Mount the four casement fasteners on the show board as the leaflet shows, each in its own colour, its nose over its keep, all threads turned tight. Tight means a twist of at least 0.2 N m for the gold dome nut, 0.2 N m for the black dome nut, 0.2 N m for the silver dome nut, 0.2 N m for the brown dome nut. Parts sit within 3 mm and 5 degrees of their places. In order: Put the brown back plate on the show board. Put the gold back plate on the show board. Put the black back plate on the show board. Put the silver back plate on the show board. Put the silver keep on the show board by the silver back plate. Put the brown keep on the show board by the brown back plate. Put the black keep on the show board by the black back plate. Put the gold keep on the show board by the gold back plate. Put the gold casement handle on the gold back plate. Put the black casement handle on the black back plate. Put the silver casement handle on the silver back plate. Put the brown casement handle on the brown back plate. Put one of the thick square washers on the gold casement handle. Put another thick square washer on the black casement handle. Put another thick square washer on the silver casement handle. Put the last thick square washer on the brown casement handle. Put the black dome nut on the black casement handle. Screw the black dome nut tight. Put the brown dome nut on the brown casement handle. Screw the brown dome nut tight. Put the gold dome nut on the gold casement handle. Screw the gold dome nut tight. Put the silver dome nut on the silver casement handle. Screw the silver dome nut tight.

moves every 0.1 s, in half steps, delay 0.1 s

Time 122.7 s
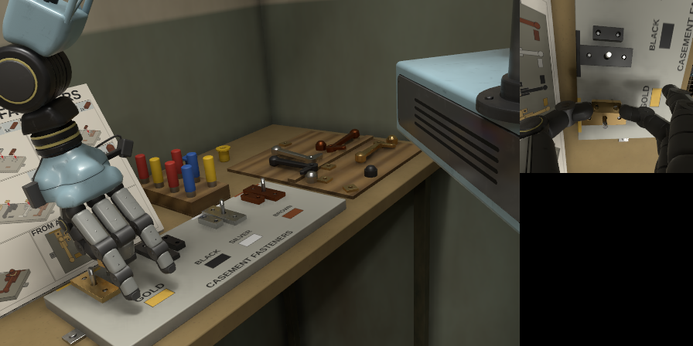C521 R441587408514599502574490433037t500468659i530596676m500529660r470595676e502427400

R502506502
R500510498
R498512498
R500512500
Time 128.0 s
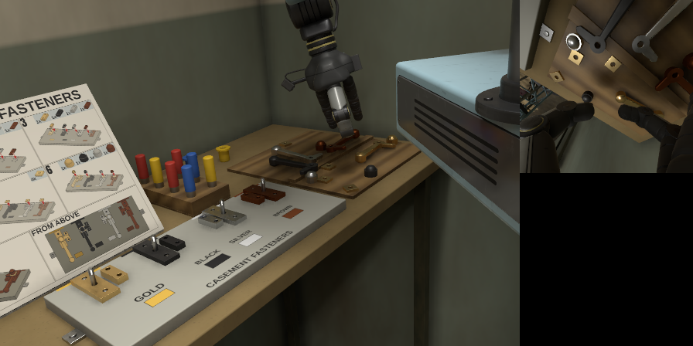C521 R547579506519596481527514595033t500471658i530624657m500527660r470625657e507445429

R533508544498544498500e523540557
R520508527498528500500e516526537
R509506513500514500500
hold
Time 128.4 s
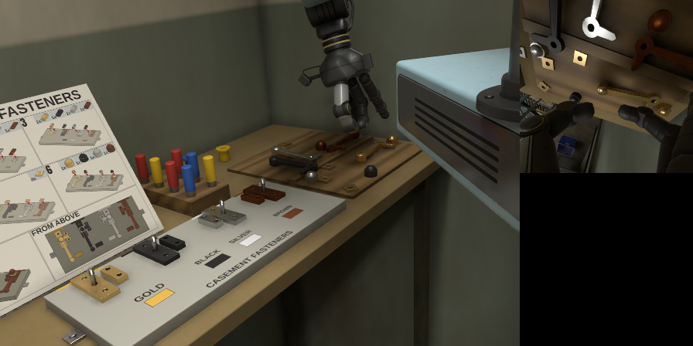C521 R551581513515596475548515586033t500471658i530624657m500527660r470625657e510451438

hold
R500498500500500500500
R502500500
R502500500
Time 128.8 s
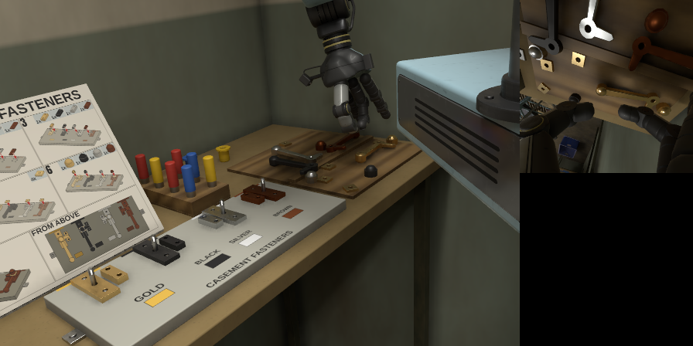C521 R551581513515596475548514586033t500471658i530624657m500527660r470625657e510451438

R496508502
R486522505
R480532507
R484534505
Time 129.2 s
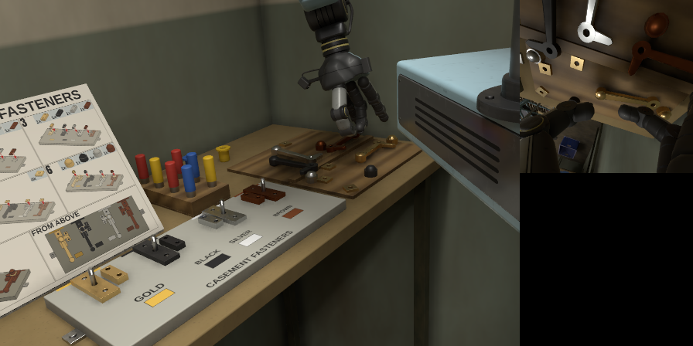C521 R549585514515596475549514586033t500471658i530624657m500527660r470625657e510454439

R488522507
R489512509
R485502513
R481500517
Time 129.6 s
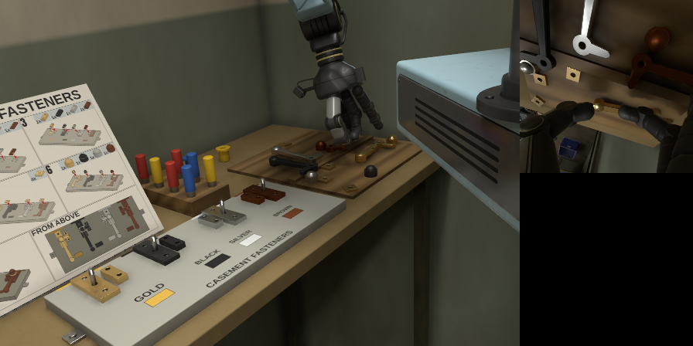C521 R546588516515596476549514586033t500471658i530625657m500527660r470625657e509457440

R481500519
R483500515
R487498509
R496496504
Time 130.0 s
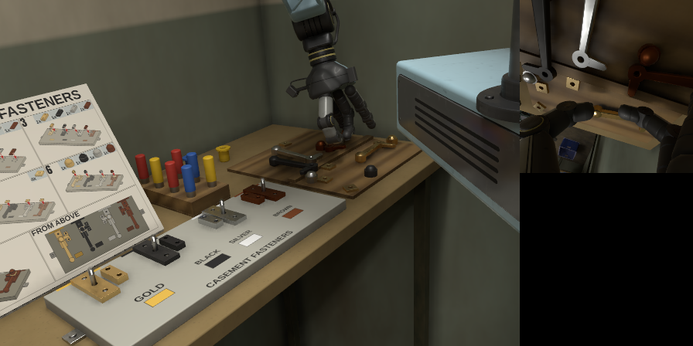C521 R543587519515596476549514586033t500471658i530625657m500527660r470625657e509459441

R506486498e500492496
R516470493e501480490
R519464489e503474490
R517474491e504480494
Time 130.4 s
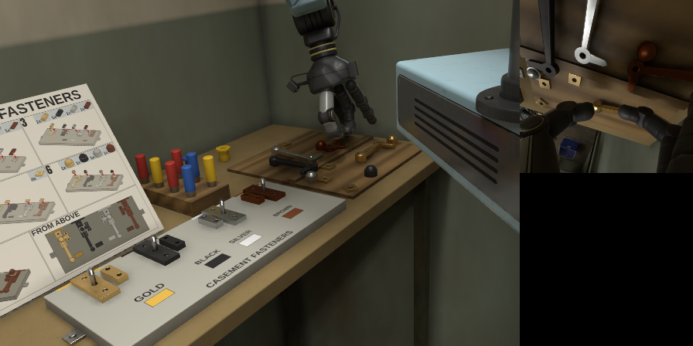C521 R545583518515596476548514586033t500471658i530625657m500527660r470625657e510455439

R510490495
R504498498
hold
hold
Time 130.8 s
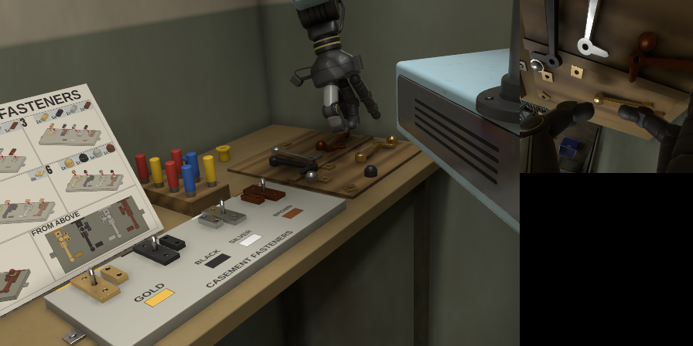C521 R546581517515596476548514586033t500471658i530625657m500527660r470625657e510454439

hold
hold
R502492498508500504500t500498500m500502500
R502486498515498509500t500495500m500505500
R502476496523498515500t500491503m500508503
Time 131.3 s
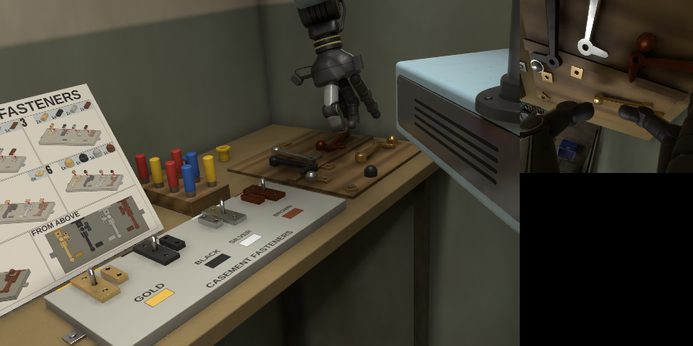C521 R546580517513597480548512587037t500469658i530625657m500529660r470625657e510450437

R502476496525498518500m500508504
R504476496525498516500
R502480496521500511500e516448475
R500486498513500509500e509468483
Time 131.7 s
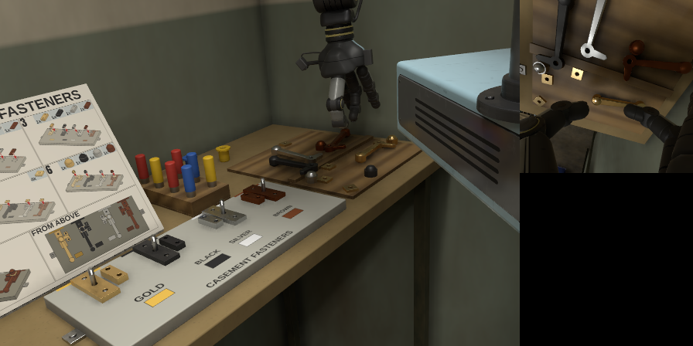C521 R547576517502600497546502589052t500462660i530625657m500537664r470625657e514437432

R500494500508500504500e504484492
hold
hold
hold
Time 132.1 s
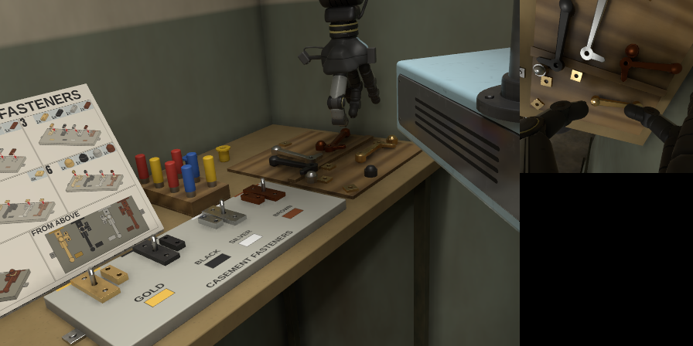C521 R546575517500600500546500589052t500461661i530625657m500537664r470625657e515434431

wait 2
Rt500494506i500495504m500507506r500495504
Rt500477516i500485512m500524514r500484512
Rt500461516i500474517m500537514r500474517
Rt500459509i500472516m500541507r500472516
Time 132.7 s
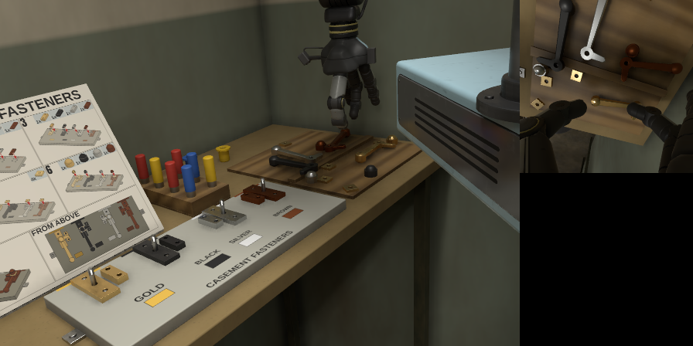C521 R546575517500600500546500589083t500448672i530615665m500554675r470615665e515435431

Rt500469501i500480510m500525501
Rm500512499r500490505
Rt500492498m500506499
hold
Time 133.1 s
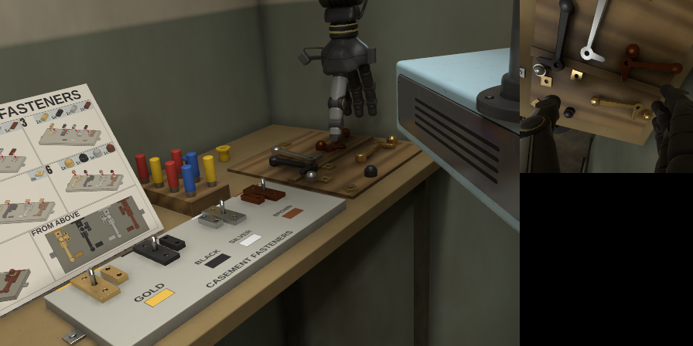C521 R546575517500600500546500589152t500410677i530591678m500588679r470591678e515435431

Rt500499499i500497500m500499499r500497500
R500500500500496500500t500504500i500494500m500493500r500494500
R502502498500494500500t500508500i500492500m500491500r500492500
R502502498500490500500t500510500i500491500m500490500r500491500
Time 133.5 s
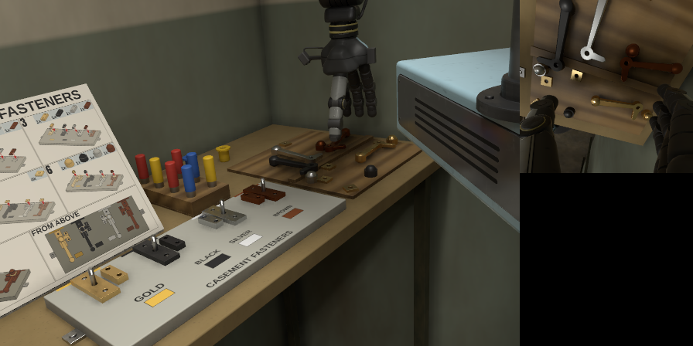C521 R546575517500600500544500590150t500411676i530586678m500585678r470586678e515434431

R502502498500488500500t500510500i500490500m500490500r500490500
R502502498500488502500t500508500i500490500m500490500r500490500
R502502498500488502500t500507500i500490500m500490500r500490500
R504502500500486500500t500506499i500490500m500490500r500490500
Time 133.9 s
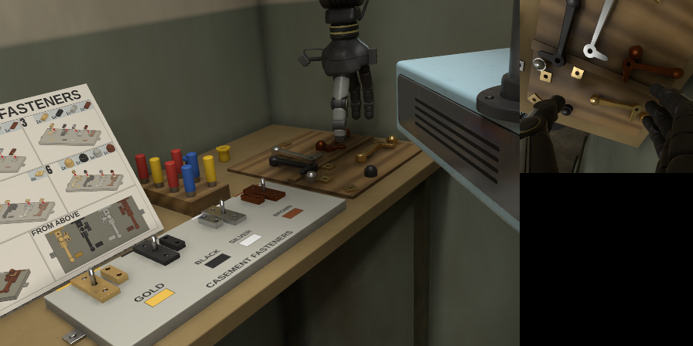C521 R547576516500600500537500593126t500423677i530573678m500572678r470573678e517433432

R504502500500482500500t500506499i500489500m500489500r500489500
R504504498500480500500t500507499i500489500m500489500r500489500
R504504498500480500500t500508500i500489500m500489500r500489500
R504504496500480500500t500509500i500489500m500489500r500489500e506498504
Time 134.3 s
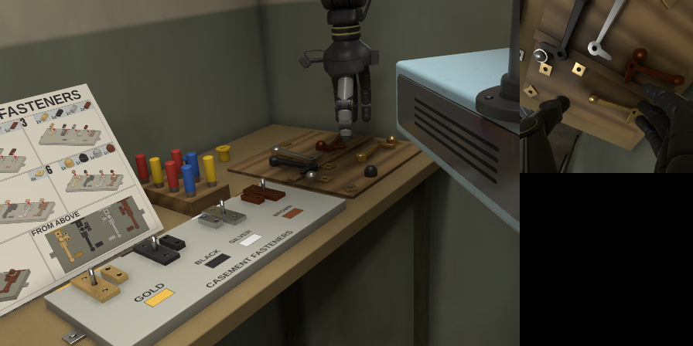C521 R548576516500600500525500597105t500430676i530560678m500559678r470560678e519432433

R504504496500478500500t500510500i500489500m500489500r500489500
R506506496500476502500t500510500i500488500m500489500r500489500
R506506498500474502500t500510500i500488500m500489500r500489500
R506506498500474500500t500510500i500488500m500488500r500488500
